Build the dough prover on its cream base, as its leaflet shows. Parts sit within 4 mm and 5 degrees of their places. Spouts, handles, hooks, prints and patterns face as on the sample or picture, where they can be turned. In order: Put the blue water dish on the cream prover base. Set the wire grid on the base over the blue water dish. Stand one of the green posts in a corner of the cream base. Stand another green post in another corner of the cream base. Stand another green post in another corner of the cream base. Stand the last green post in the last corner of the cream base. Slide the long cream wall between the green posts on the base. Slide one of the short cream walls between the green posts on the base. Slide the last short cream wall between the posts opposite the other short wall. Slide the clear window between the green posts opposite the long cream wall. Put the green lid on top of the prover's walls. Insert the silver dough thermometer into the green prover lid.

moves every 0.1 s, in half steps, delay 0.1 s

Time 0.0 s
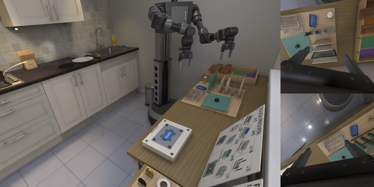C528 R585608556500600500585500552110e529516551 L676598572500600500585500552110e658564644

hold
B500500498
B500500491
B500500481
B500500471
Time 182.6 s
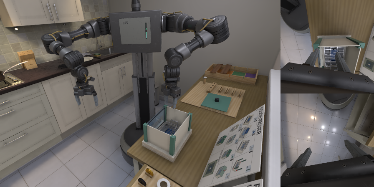C528 R406624452500600500598500482110e362533486 L539627444500600499556499417054e593524446

L604520567500534500500
L602520566500534500500e607526576
L605518565501536498500e609524586
L605518565501536498500
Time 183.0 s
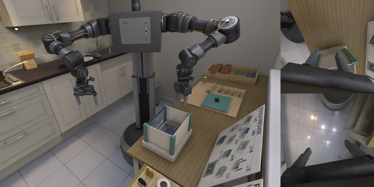C528 R406625452500600500598500482110e362533486 L559631457500600499536500407054e613528460

L605520565500536500500e599514608
L604520567500536500500e593512618
L604520567500536500500e587500622
L603518568500536500500
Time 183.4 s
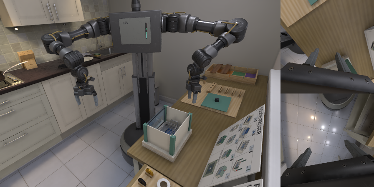C528 R406624452500600500598500482110e362533486 L580635469500600500512500401054e632530481

L602518568500536500500
L601520569500536500500
L599518569500536500500
L600518571500536500500
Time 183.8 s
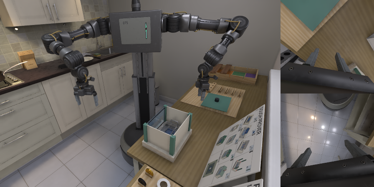C528 R406624452500600500598500482110e362533486 L600639481499600500489500401054e643526504

L600518571500536500500
L600520571500536500500
L600520571498536499500e511468566
L598518570498536499500
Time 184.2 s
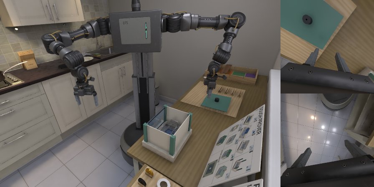C528 R406624452500600500598500482110e362533486 L619642495499600500466500406054e647521520

L595518567500534500500
Re501500498 L587522561500532500500e501484513
L566534548501524498500e498502484
L545544532501516498500e499522462
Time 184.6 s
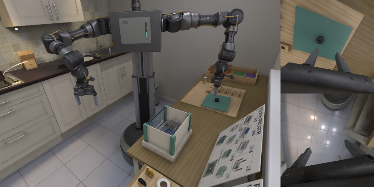C528 R406625452500600500598500482110e362533486 L637646507500600500446500416054e647517524

L520544513500508500500e498528460
L507536505e498528464
L499522502
hold
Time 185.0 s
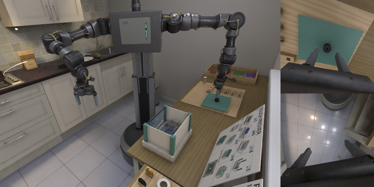C528 R407625452500600500598500482110e362533486 L641654510500600500442500419054e646522517

L500500500
hold
hold
hold
hold
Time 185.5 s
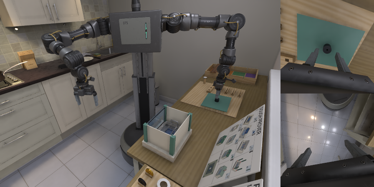C528 R406624452500600500598500482110e362533486 L641655510500600500442500419054e646523517

L502508501
L502518501
L502532501
L499540497498502499500
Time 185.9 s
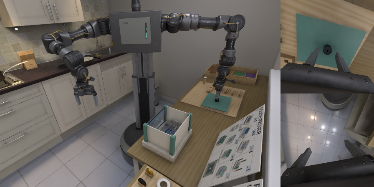C528 R406624452500600500598500482110e362533486 L642658510500600500442500419054e646525515

L501536498
L500526500
L499514502
hold
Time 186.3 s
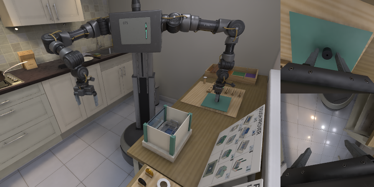C528 R406624452500600500598500482110e362533486 L642664510500600500441500419054e645531511

hold
L500498500500500500466
hold
hold
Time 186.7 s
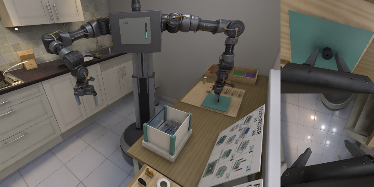C528 R406624452500600500598500482110e362533486 L642664510500600500441500419046e645531511

hold
L500500500
hold
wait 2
L500488500
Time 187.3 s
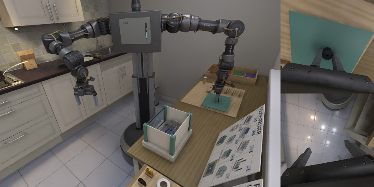C528 R406624452500600500598500482110e362533486 L642664510500600500441500419031e645531511

L499474497
L493452491
L480434481
L461430459
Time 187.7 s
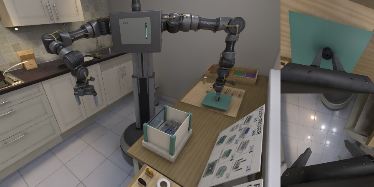C528 R407624452500600500598500482110e362533486 L640656508500600500441500419031e646524516

L443436441
L432444425
L428444419
L426444418
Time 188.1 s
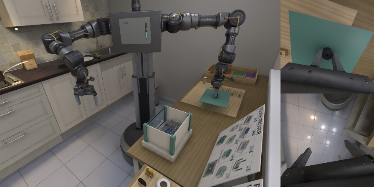C528 R406624452500600500598500482110e362533486 L628644496500600500441500419031e647519518

L424442417
L425442420500502500500
L423444421
L420448422
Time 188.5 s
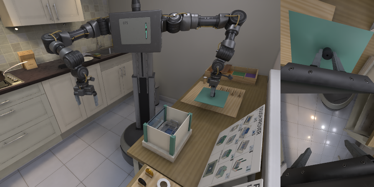C528 R406624452500600500598500482110e362533486 L614633480500600499441500419031e646521512

L416454422
L411460425
L406464429502502501500
L400470433
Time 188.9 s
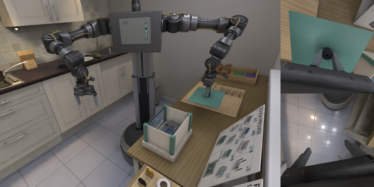C528 R407624452500600500598500482110e362533486 L597625466500600500441500420031e641529497

L398474434e446528392
L394480437e436512385
L393482439e426496383
L393484441500502500500e415478383
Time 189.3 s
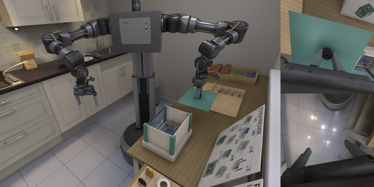C528 R407624452500600500598500482110e362533486 L576621454500600500440500420031e628532476

L391484440e407464386
L393484441e401460396
L393484441e398464408
L393484441e393466419
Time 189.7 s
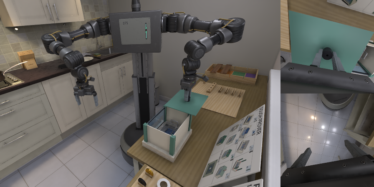C528 R406624452500600500598500482110e362533486 L555618443500600500440500420031e609525456

L394486442498502499500e391474429
L393484441e393480439
L394486442
L400486444
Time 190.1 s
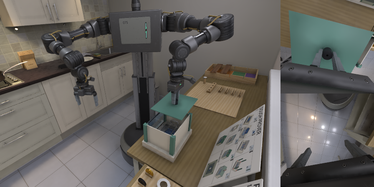C528 R406625452500600500598500482110e362534486 L535616432501600500439501421031e588522444

L408488450499502502500
L433510465
L456528477
L481538489
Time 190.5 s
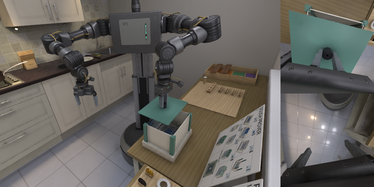C528 R406625452500600500598500482110e362534486 L520617424500600500438500421031e573523439

L495534496
L500520500
L500506500
hold
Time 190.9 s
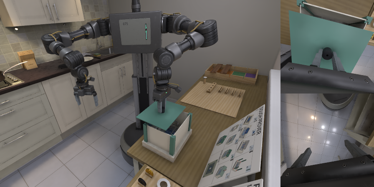C528 R407624452500600500598500482110e362534486 L520622423500600500438500421031e572527439

hold
hold
hold
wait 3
L509498495
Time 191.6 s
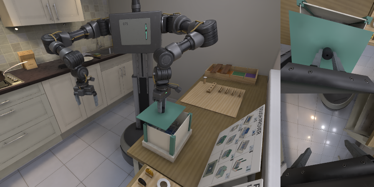C528 R406625452500600500598500482110e362534486 L520622424500600500438500421031e572527439

L519500486
L533502473500498500500
L542504468
L539510471
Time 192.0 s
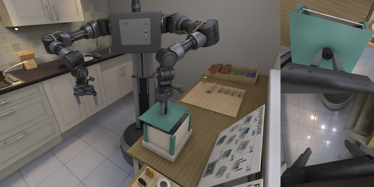C528 R406625452500600500598500482110e362534486 L525622419500600500439500421031e575526440

L526518481
L511522490
L503520497
L500516500
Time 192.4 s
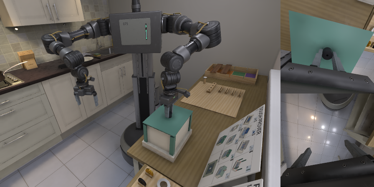C528 R406625452500600500598500482110e362534486 L528626416500600500439500421031e576529441

L499514502
hold
L499504502
hold
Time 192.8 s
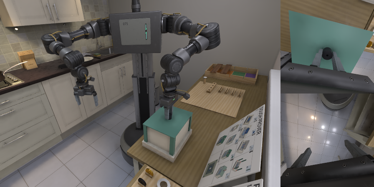C528 R406624452500600500598500482110e362534486 L528628417500600500439500421031e576530441

hold
L500502500500500500519
hold
hold
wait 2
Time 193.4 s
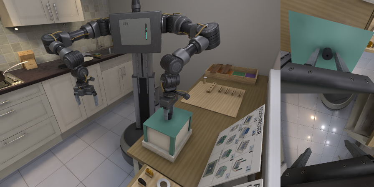C528 R406624452500600500598500482110e362534486 L528628417500600500439500421050e576530441

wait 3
L500490500
L500478500
L500460500
L502450501
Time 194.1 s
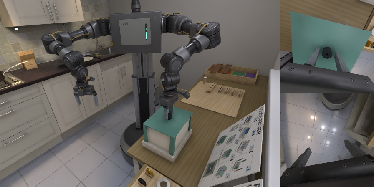C528 R406625452500600500598500482110e362534486 L528625417500600500439500421050e577528441

L500452500
L502466501
hold
L500494500
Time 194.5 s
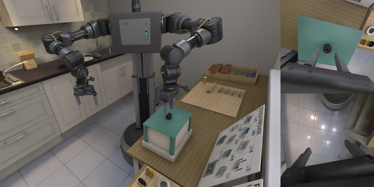C528 R406624452500600500598500482110e362534486 L528617417500600500439500421050e578524441

hold
hold
hold
B500500501
B500500509
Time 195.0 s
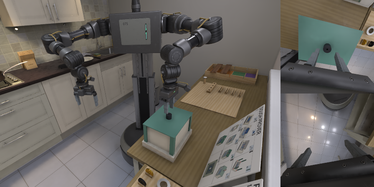C528 R406624452500600500598500482110e362534486 L528617417500600500439500421050e578524441

B500500524
R503500499 L504500502 B500500542
B500500557
R507498499 L508502501 B500500566
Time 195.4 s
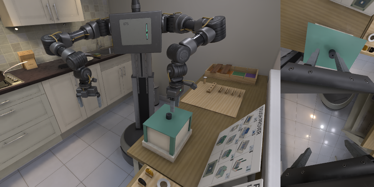C528 R418625444500600500600500492110e370534473 L543617421500600500447500415050e590524450

B500500571
R502498501 L502500501 B500500570
B500500565
B500500555
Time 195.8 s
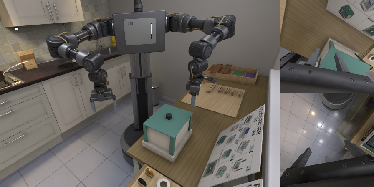C528 R444624431500600500599500512110e391534450 L571618434500600500466500406050e611524472

B500500541
B500500524
R496500500 L496498498
L493498497
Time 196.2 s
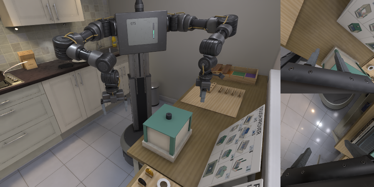C528 R455624428500600500598500521110e400534442 L581618441500600500473500404050e617524482

R494502499
L497500501
hold
hold
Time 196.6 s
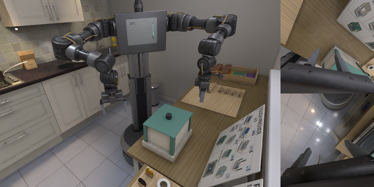C528 R453625428500600500598500520110e400534442 L580617441500600500473500404050e617524482

hold
hold
hold
L504500511500498500507
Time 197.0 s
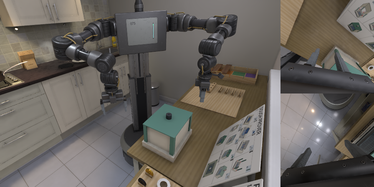C528 R453625428500600500598500520110e400534442 L580617441500600500473500404050e617524482

L513504525500494500500
L527506549500490500500
L535510570500486500500
L546512591500482500500
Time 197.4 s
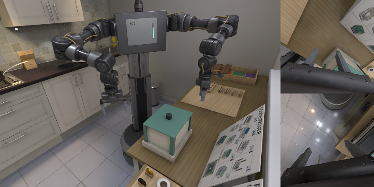C528 R453625428500600500598500520110e400534442 L584618449500600500479500402057e623525487

L552514603500478500500
L556514609500476500500
L553516610500478500500
L553516610502478501500e560504593
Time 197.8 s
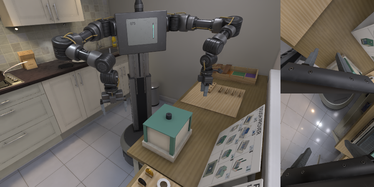C528 R454625428500600500598500520110e400534442 L594621469500600499494499400057e637527503

L554514608502478501500e556500598
L556514609502476501500
L555514611500476500500
L555516611500476500500
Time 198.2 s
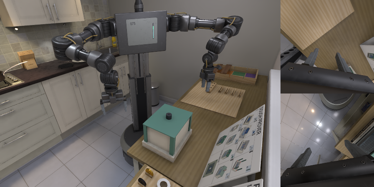C528 R453625428500600500598500520110e400534442 L605624489500600500509500400057e648528523

L555516611500478500500
L555516611502478501500
L553514610500478500500
L553514610500478500500
